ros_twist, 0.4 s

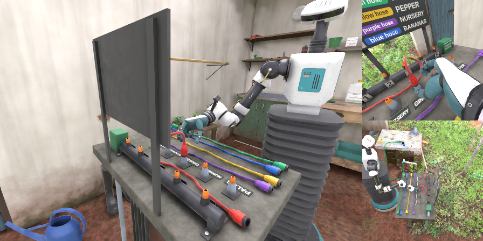R 548 -397 95, 77 27 -58, 40 -91 11, 45, tips 15 16 124, 24 77 125, 7 77 126, -10 40 65, -22 40 58. Base. Camera 1090 -98 358, -81 -51 -29, -54 84 2

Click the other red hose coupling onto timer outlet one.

twist: {linear: {x: -0.052, y: 0.127, z: 0.158}, angular: {x: -0.20, y: 0.04, z: 0.26}}
gripper: {position: 0.046}
thumb: {thumb_x: 0.000, thumb_y: 0.000, thumb_z: 0.000}
index: {index_x: 0.000, index_y: 0.000, index_z: 0.000}
middle: {middle_x: 0.000, middle_y: 0.000, middle_z: 0.000}
ring: {ring_x: 0.000, ring_y: 0.000, ring_z: 0.002}
little: {little_x: 0.000, little_y: -0.004, little_z: 0.004}
cmd_vel: {linear: {x: 0.000, y: 0.000}, angular: {z: 0.000}}
